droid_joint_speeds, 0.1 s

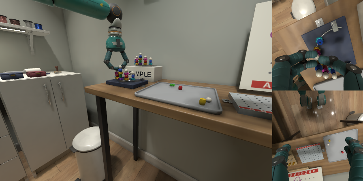R joints 145 40 -69 99 121 -99 6, 370 42 1045, 0 0 -100, 0 100 0, 126, tips 0 -75 146, 12 74 147, -12 74 147. L joints 87 111 -61 102 -74 83 0, 446 490 874, 1 0 -100, 96 -27 1, 1, tips 0 10 130, 12 -9 131, -12 -8 131. Torso joints 350. Base. Camera 157 67 917, 67 68 -28, 71 -70 0

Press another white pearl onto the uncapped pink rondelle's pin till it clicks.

[0.00, 0.00, 0.00, 0.02, 0.00, 0.00, 0.01, 0.00, 0.000, 0.000, 0.000, 0.000, 0.000, 0.000, 0.000, 0.000, 0.000, 0.00, 0.02, 0.00, 0.02, 0.01, -0.01, 0.00, 0.90, 0.000, 0.030, 0.010, 0.000, -0.030, 0.000, 0.000, -0.030, 0.000, 0.001, 0.000, 0.000, 0.00]
